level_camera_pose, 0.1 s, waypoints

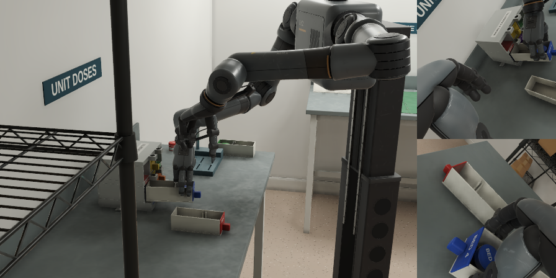R -68 700 1627, -4 100 0, -7 0 -100, 52, tips 16 11 124, 27 80 124, 6 80 125, -14 42 56. L -22 461 1326, 0 100 -1, 73 -1 -68, 72, tips 17 -2 124, 28 -91 125, 6 -91 124, -13 -40 66. Base. Camera 771, 0 31 95, 100 0 0
R483675657496600500493500400052t500500500i500500500m500500500r500500500 L494615581500600499573499432072t500500500i500500500m500500500r500500500 B500500500

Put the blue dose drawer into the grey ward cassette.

R479675655497600501485500401038t502524496i499487498m500488497r500499501 L494615581500600499573499432073
